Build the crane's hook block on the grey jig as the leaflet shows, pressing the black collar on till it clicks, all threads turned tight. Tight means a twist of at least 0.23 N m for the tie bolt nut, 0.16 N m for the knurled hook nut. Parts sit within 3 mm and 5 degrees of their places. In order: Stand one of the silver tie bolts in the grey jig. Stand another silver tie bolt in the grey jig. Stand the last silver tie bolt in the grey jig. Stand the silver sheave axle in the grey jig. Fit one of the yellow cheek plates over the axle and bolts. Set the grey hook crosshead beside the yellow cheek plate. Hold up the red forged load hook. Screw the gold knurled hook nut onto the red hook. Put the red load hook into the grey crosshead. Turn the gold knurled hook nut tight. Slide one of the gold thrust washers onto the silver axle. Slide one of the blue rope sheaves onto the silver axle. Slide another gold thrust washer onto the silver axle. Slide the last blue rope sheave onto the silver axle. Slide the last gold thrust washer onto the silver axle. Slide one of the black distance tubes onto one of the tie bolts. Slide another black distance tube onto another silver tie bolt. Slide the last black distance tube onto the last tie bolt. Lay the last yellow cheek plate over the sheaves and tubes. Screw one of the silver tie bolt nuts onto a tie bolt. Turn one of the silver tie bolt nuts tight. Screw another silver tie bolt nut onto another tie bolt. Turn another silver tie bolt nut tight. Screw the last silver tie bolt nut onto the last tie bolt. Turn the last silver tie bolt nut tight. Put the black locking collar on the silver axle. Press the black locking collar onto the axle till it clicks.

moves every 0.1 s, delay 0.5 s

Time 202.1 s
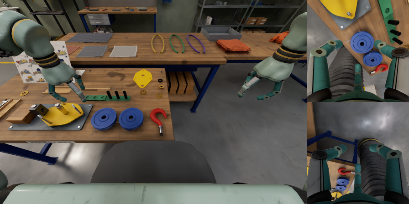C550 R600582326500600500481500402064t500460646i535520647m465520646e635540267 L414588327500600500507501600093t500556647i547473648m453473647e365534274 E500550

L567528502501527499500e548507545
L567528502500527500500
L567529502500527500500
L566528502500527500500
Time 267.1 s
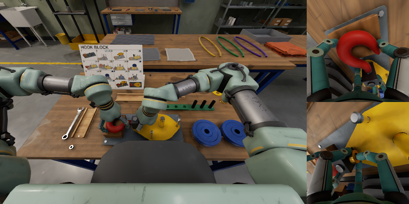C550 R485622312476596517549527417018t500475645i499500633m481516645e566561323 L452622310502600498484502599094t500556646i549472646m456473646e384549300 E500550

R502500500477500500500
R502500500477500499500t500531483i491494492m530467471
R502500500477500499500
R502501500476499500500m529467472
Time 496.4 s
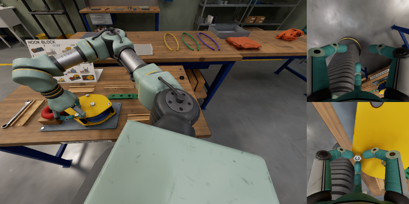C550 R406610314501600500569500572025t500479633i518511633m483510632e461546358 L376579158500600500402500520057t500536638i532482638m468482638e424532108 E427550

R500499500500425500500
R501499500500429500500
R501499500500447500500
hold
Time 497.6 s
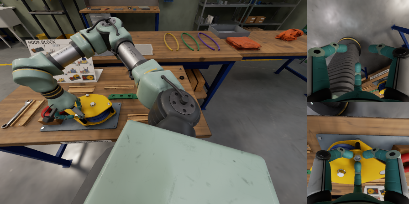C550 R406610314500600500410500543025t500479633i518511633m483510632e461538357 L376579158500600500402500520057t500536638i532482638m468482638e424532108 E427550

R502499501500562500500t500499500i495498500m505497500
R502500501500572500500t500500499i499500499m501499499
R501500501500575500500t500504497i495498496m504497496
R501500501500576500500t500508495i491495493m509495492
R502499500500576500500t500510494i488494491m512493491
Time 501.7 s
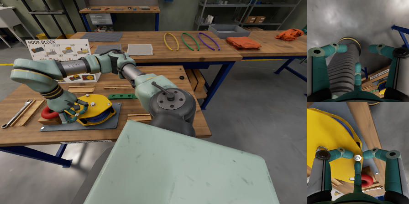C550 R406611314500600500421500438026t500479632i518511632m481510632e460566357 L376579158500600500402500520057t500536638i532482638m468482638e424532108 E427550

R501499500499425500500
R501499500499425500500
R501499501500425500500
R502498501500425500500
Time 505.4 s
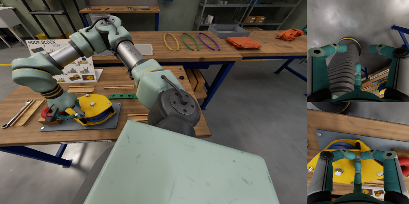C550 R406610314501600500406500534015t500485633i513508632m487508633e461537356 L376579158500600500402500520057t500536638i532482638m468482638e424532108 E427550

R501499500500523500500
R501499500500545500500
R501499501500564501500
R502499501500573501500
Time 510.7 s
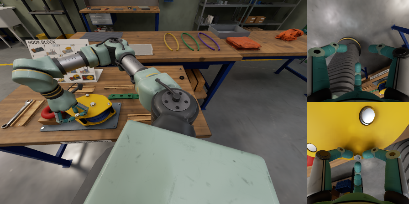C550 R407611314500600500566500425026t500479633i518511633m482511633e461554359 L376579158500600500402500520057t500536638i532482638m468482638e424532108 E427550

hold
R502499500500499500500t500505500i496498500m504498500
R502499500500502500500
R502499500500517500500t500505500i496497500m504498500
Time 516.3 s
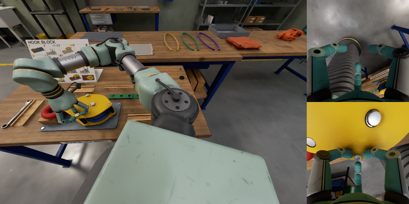C550 R407610314500600500575500434026t500479633i518510633m482511633e461554359 L376579158500600500402500520057t500536638i532482638m468482638e424532108 E427550

R501498501500470501500t500505500i496498500m504498500
R501499501500469500500m505497500
R501499500500480500500t500505500i496498500
Rt500504500i495497500m505497500
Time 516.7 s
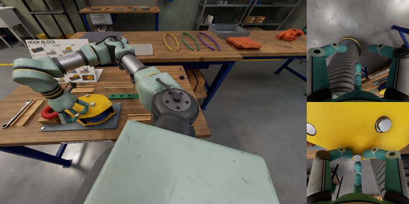C550 R407610314501600500586500449026t500479633i518510633m482511633e461552359 L376579158500600500402500520057t500536638i532482638m468482638e424532108 E427550

Rt500499500m505497500
Ri495497500m501499500
Rt500500499i499500499m501499498
Rt500511493i487493489m514492488
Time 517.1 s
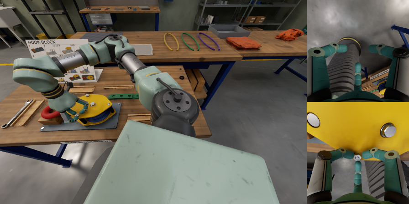C550 R407610314500600500595500469020t500483633i516509633m484509633e461551359 L376579158500600500402500520057t500536638i532482638m468482638e424532108 E427550

Rt500518488i479488480m522487480
Rt500515490i482490484m519489484
R501499501500503500500
R501500500500518500500t500515490i481489483m520488483
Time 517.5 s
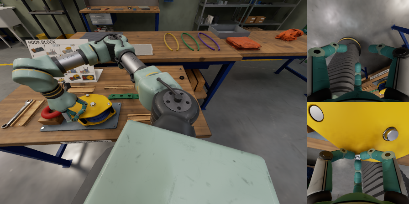C550 R407610314500600500597500476014t500483633i512506633m488507634e461551359 L376579158500600500402500520057t500536638i532482638m468482638e424532108 E427550

R501500500500533500500t500515489i480488482m521488481
R501500500500533500500t500516489i480488481m521487481
Rt500516488i479487480m522487480
R501500501500510500500m522486479
Rt500517487i478487479m522486478
Ri477487478m523486478
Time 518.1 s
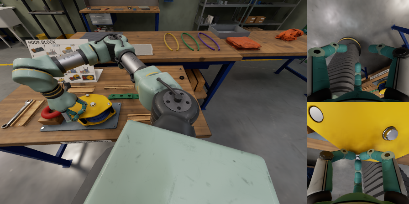C550 R407610314500600500596500472011t500486632i511507632m489507632e461551359 L376579158500600500402500520057t500536638i532482638m468482638e424532108 E427550

Rt500518486i477487477m523485477
R501500501500504500500i476486477m524485476
R501500501500510500500
R501500501500512500500t500519485i476486475m525485474
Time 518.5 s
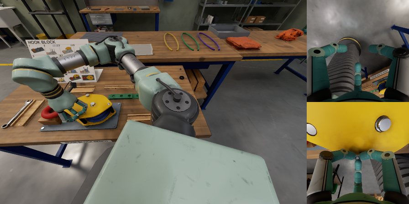C550 R407610314500600500585500447011t500485632i511507632m489507633e461552359 L376579158500600500402500520057t500536638i532482638m468482638e424532108 E427550

hold
Rt500520484i475485474m526484473
Rt500520483i474485473m526484472
hold
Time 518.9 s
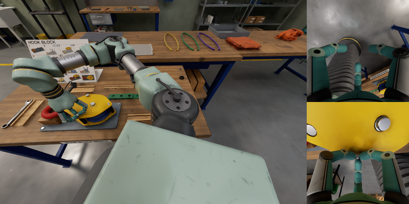C550 R407610314500600500584500446011t500486632i511507632m489507633e461553359 L375579158500600501402500520057t500536638i532482638m468482638e424532108 E427550

Rt500521482i473485471m527483470
R502500501500502500500
R502500500500507500500t500522482i473484470m528483469
R502500500500512500500t500522481i472484469m528483468
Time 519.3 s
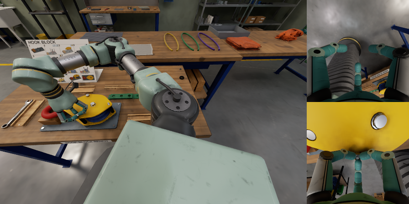C550 R407610314500600500579500438011t500486632i511507632m489508633e461553359 L375579158500600501402500520057t500536638i532482638m468482638e424532108 E427550

R501500500500512500500
Rt500523480i471483467m529482466
hold
Rt500524479i471483466m530482465
hold
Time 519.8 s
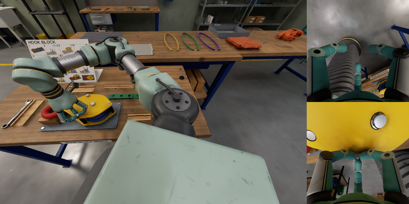C550 R407610314500600500578500437011t500486632i511507632m489508633e461553359 L376579158500600500402500520057t500536638i532482638m468482638e424532108 E427550

hold
R502500501500506500500
R502500501500510500500
hold
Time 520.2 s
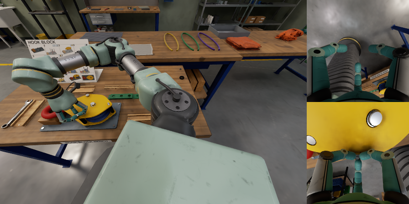C550 R407610314500600500571500430011t500486632i511507633m489508633e461554359 L376579158500600500402500520057t500536638i532482638m468482638e424532108 E427550

R502500501500507500500
hold
Rt500524478i470483465m530482464
hold
hold
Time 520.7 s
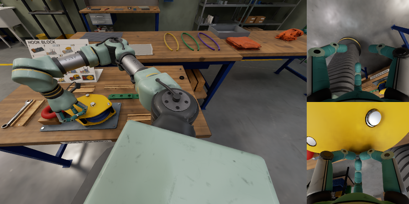C550 R407610314500600500569500427011t500486632i511507633m489508633e461554359 L376579158500600501402500520057t500536638i532482638m468482638e424532108 E427550

Rt500513490i482490485m518489484
Rt500499500i499500500m501500500
Rt500498500i501501500m499501500
Rt500497500i502502500m498502500
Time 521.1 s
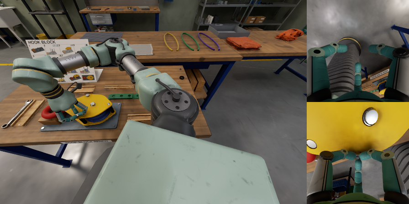C550 R407610314500600500565500424011t500486632i511507633m489508633e461554359 L376579158500600500402500520057t500536638i532482638m468482638e424532108 E427550

Rt500496500i504502500m496502500
Rt500494500i506503500m493503500
R501499500t500496500m493503500
Rm496501500
Rm499500500
hold
R501491500
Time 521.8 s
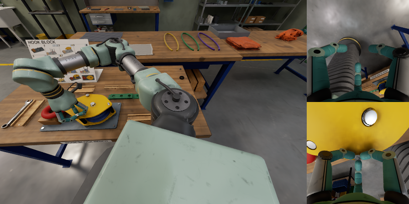C550 R407610314500600500564500423016t500483632i513508633m487509633e461554359 L376579158500600500402500520057t500536638i532482638m468482638e424532108 E427550

R501477500
R501464500
R501457500
R501462500
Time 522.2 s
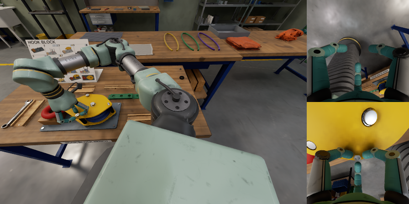C550 R407610314500600500564500423026t500479632i518510633m481511633e461554359 L376579158500600500402500520057t500536638i532482638m468482638e424532108 E427550

R501475500
hold
hold
hold
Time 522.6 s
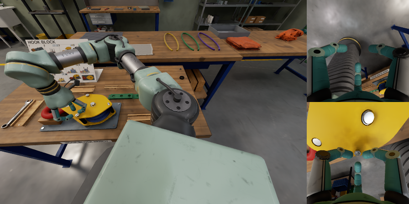C550 R407604314500600500564500423026t500479632i518510633m481511633e461551359 L376579158500600500402500520057t500536638i532482638m468482638e424532108 E427550

hold
R502499500 B498499500
B494498500
B486495500
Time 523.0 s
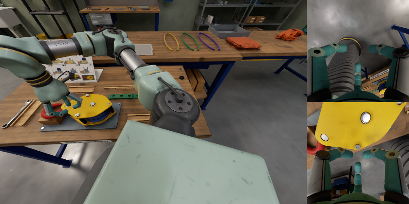C550 R407596314500600500564500423026t500479632i518510633m481511633e461546358 L376579158500600501402500520057t500536638i532482638m468482638e424532108 E427550

B478492500
B471489499
B464487499
B457485499
B451482500
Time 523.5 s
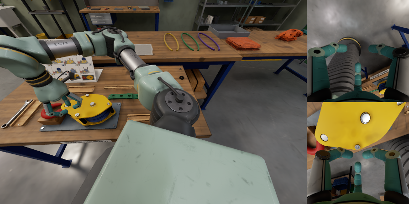C550 R407596314500600500564500423026t500479632i518510633m481511633e462546358 L376579158500600500402500520057t500536638i532482638m468482638e425532108 E427550

B446480500
B441479499
B436478499
B433476499
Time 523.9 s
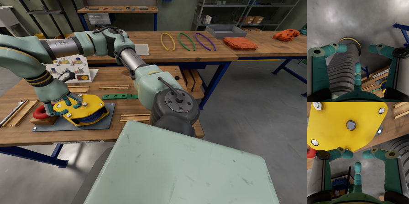C550 R408596314500600500564500423026t500479632i518510633m481511633e462546359 L376579158500600501402500520057t500536638i532482638m468482638e425532108 E427550

B431474499
B429474499
B427474499
B427474499
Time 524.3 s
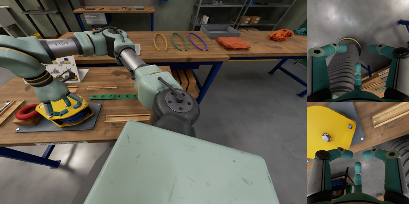C550 R407596314500600500564500423026t500479632i518510633m481511633e462546358 L376579158500600501402500520057t500536638i532482638m468482638e425532108 E427550

B428474499
B429474499
B431475499
B435476499
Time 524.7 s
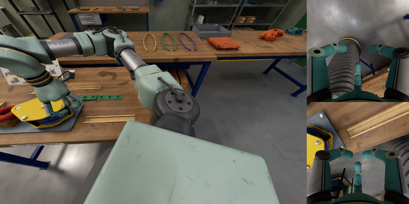C550 R407596314500600500564500423026t500479632i518510633m481511633e461546358 L376579158500600501402500520057t500536638i532482638m468482638e425532108 E427550

B439478499
B443479499
B448481499
B454483500
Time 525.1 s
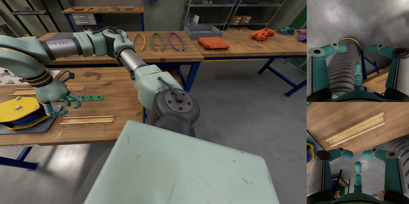C550 R407596314500600500564500423026t500479632i518510633m481511633e461546358 L375579158500600501402500519057t500536638i532482638m468482638e424532108 E427550

B460486500
B467488500
B474491499
B482493499
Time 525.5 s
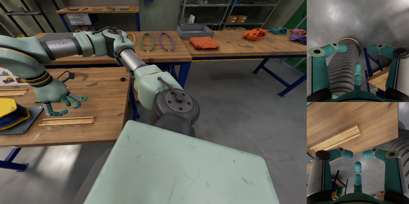C550 R406596314500600500564500423026t500479632i518510633m481511633e460546358 L375579158500600500402500520057t500536638i532482638m468482638e423532108 E427550

B489496500
B497496500
B503490500
B509478500
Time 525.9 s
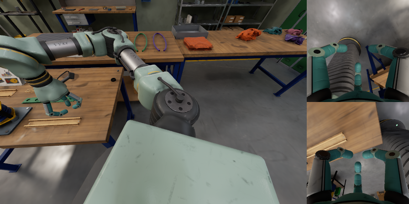C550 R406596314500600500564500423026t500479632i518510633m481511633e460546358 L375579158500600500402500519057t500536638i532482638m468482638e423532108 E427550

B514465501
R503500507499500500500 B518453501
B521444500
B522439500
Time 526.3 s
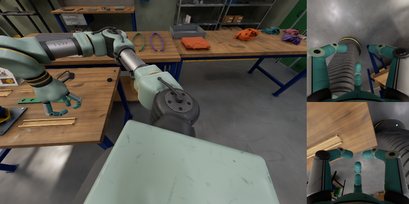C550 R406596314500600500564500423026t500479632i518510633m481511633e460546358 L375579158500600500402500519057t500536638i532482638m468482638e423532109 E427550

B523438500
B522440500
B521445500
B518453500
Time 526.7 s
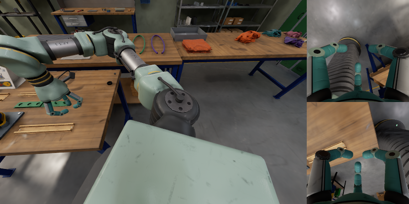C550 R407596316500600501564501423026t500479632i518510633m481511633e462546361 L376579160500600501402500520057t500536638i532482638m468482638e424532111 E427550

B514464501
B508477500
hold
hold
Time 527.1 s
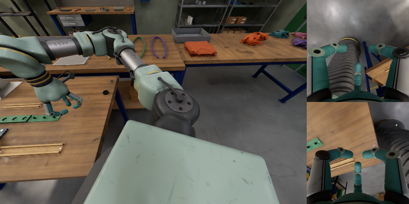C550 R407596314500600500564500423026t500479632i518510633m481511633e461546357 L376579158500600500402500519057t500536638i532482638m468482638e424532107 E427550

hold
hold
hold
hold
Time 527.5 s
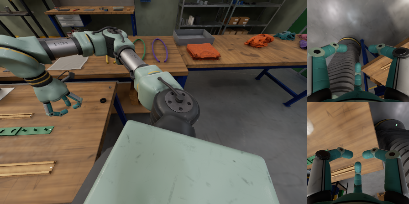C551 R407597313500600499564499423026t500479632i518510633m481511633e461545356 L376578157500600500402500520057t500536638i532482638m468482638e425532106 E427550

hold
hold
hold
hold
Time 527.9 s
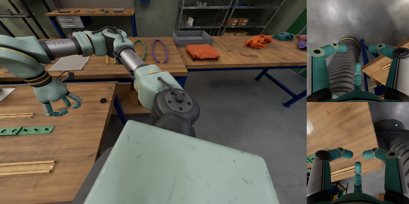C550 R407596314500600501564500424026t500479632i518510633m481511633e461546359 L376579158500600501402500519057t500536638i532482638m468482638e424532109 E427550

hold
hold
R501500503500499500500i501501500
R503502512500492500500t500499500
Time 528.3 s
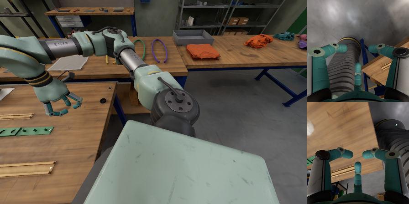C550 R407596314500600500564500423026t500479632i518510633m481511633e461546358 L376579158500600500402500520057t500536638i532482638m468482638e424532108 E427550

R504505525500484500500
R506510541500473500500
R508514553500466500500
R508518561500460501500
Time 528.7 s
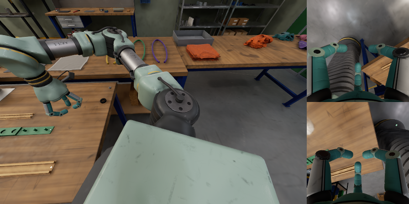C550 R407596314500600500564500423026t500479632i518510633m481511633e461546358 L376579158500600501402500519057t500536638i532482638m468482638e424532108 E427550

R509521564500458501500
R509522564500457501500
R509523564500456500500
R509524563500456500500
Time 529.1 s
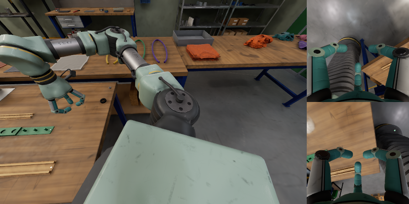C550 R407598320500600500574500433028t500478632i519511633m481511633e464546360 L376579158500600501402500520057t500536638i532482638m468482638e424532108 E427550

R508525564500456500500
R508525563501456501500
R508526563501456501500
R508526563501456501500
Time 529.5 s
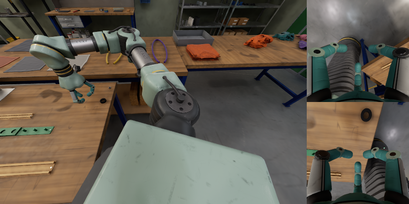C550 R409604339500600500595500470028t500478632i519511633m481511633e475547365 L376579158500600500402500520057t500536638i532482638m468482638e424532108 E427550

R508526562501456500500
R508526561500457500500
R508525557500459500500
R507521549500465501500
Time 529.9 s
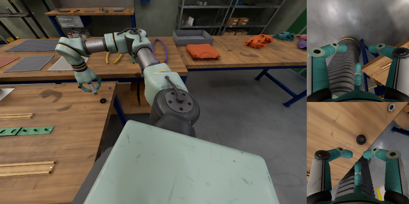C550 R411612359500600499599500517028t500478632i519511633m481511633e481549368 L376579158500600500402500520057t500536638i532482638m468482638e424532108 E427550

R506516538501472501500
R504509524501482501500
hold
hold
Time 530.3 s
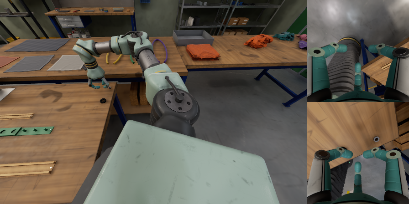C550 R413621379500600500580500560028t500478632i519511633m481511633e483552369 L376579158500600500402500520057t500536638i532482638m468482638e424532108 E427550

hold
hold
hold
hold
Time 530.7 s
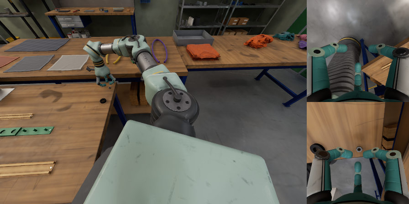C550 R415627392500600499556501583028t500478632i519511633m481511633e480555368 L376579158500600500402500520057t500536638i532482638m468482638e424532108 E427550

hold
hold
R500498498
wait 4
R502505498500501500500
R503512497500502500500
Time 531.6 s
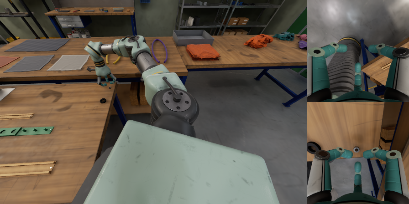C550 R415627393500600500554500584028t500478632i519511633m481511633e480555368 L376579158500600500402500520057t500536638i532482638m468482638e424532108 E427550

R503520497
R502523498500502500500
R501521499
R501517499
R501510499
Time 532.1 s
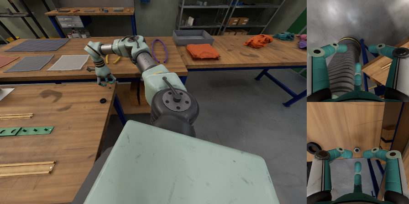C550 R415628393500600500554500584028t500478632i519511633m481511633e480555368 L376579158500600500402500520057t500536638i532482638m468482638e424532108 E427550

hold
hold
Rt500504500i496497500m504498500
Rt500505500m504497500
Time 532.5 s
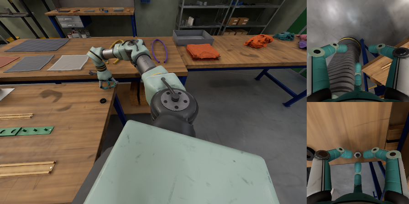C550 R415635392500600500556500583028t500478632i519511633m481511633e479559368 L376579158500600500402500520057t500536638i532482638m468482638e424532108 E427550

Rt500505500i496497500m504497500
Rt500504500i495497500m505497500
Rt500503500i495497500m505498500
Rt500504500i495497500m505498500
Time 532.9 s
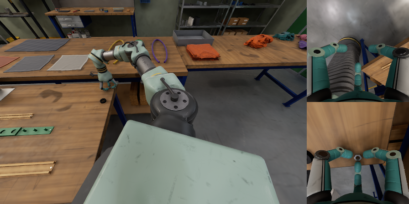C550 R415637392500600500556500583027t500478632i519511633m481511633e479560367 L376579158500600500402500520057t500536638i532482638m468482638e424532108 E427550

Rt500500499i498499498m502499498
Rt500502498i496498496m504498496
Rt500504497i493496494m507496494
hold
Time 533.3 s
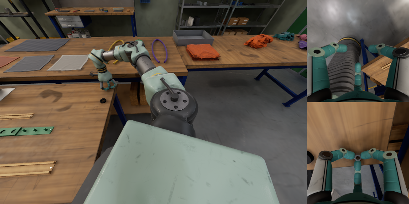C550 R415637392500600500556500583015t500484633i513508633m487507633e479560367 L376579158500600500402500520057t500536638i532482638m468482638e424532108 E427550

hold
Rt500504497
hold
hold
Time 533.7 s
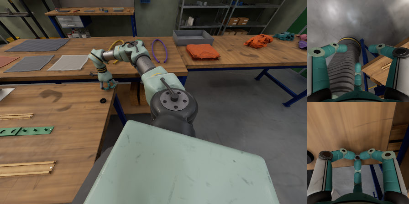C550 R415637392500600500556500583013t500485632i512507632m488507632e479560367 L376579158500600500402500520057t500536638i532482638m468482638e424532108 E427550

R501494500
R501487500
R501474500
R501460499
R501445499
R501435498
R501435499
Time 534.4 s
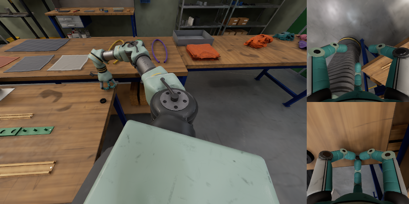C550 R415637392500600500556500583012t500485632i512506632m488506632e479560367 L376579158500600500402500520057t500536638i532482638m468482638e424532108 E427550

R501444499
R501462499
R501479499
hold
